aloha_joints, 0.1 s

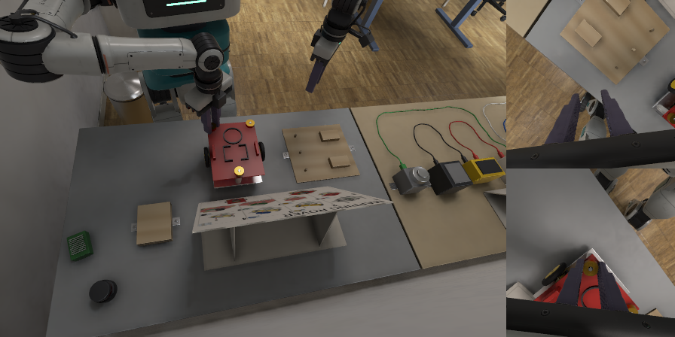R joints 101 15 -102 110 -83 78 63, 351 -9 110, 0 0 -100, -51 86 0, 25. L joints 107 78 -94 127 100 -98 -93, 340 330 183, 0 0 -100, 62 -78 0, 38. Torso joints 351. Base. Camera 813 -123 736, -40 25 -88, 37 93 10
[1.865, 1.364, -1.646, 2.210, 1.743, -1.708, -1.615, 0.30, 1.754, 0.265, -1.774, 1.928, -1.456, 1.367, 1.102, 0.20, 0.351, 0.000, 0.000, 0.000]

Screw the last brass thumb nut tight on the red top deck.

[1.861, 1.365, -1.648, 2.211, 1.739, -1.704, -1.615, 0.30, 1.775, 0.260, -1.799, 1.928, -1.442, 1.340, 1.610, 0.00, 0.353, 0.000, 0.000, 0.000]
